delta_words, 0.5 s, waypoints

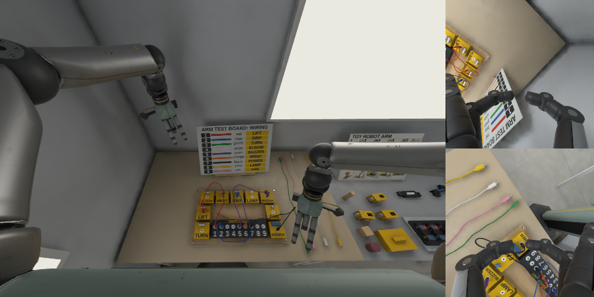R 322 636 166, 8 93 -35, -52 -26 -82, 16, tips 0 -18 129, 23 103 129, 0 16 131, -23 103 129. L -239 465 524, 1 100 0, -57 0 82, 16, tips 0 18 129, 23 -103 129, 0 -16 131, -23 -103 129. Base. Head 0 49. Camera 805, 0 75 66, 100 0 0

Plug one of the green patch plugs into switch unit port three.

R right 54 down 89 near 52 tipnear 3 cw 16 tipright 12 close 1t500500500i500500500m500500500r500500500 L right 1 close 1t500501500i500500500m500500500r500500500 B500500500 E501500
